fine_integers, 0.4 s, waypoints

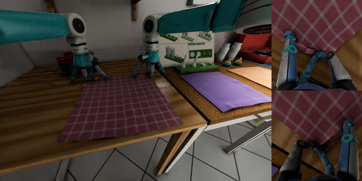R 579 -175 768, -3 1 -100, 100 -4 -3, 0, tips 0 -9 119, 86 0 116, 0 4 116, -86 0 117. L 587 124 771, 0 0 -100, -100 4 0, 0, tips 0 5 121, 80 0 121, 0 -3 119, -84 0 118. Base. Head -11 37. Camera 163 -17 996, 78 -16 -61, -20 -98 0
57894,-17496,76802,-22501,-21517,307,0,0,-885,11853,8618,0,11647,0,408,11583,-8621,0,11672,58735,12354,77134,21738,-22655,39,0,0,526,12096,8010,0,12052,0,-289,11886,-8441,0,11793,0,0,0,-1997,6489

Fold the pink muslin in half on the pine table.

57758,-17551,76763,-22498,-21516,309,0,0,-2,11620,8030,0,12000,0,-377,11365,-8391,0,11855,58744,12359,77082,21739,-22653,36,0,0,-344,11567,8482,0,11667,0,824,11169,-8533,0,11763,87,0,0,-2003,6487
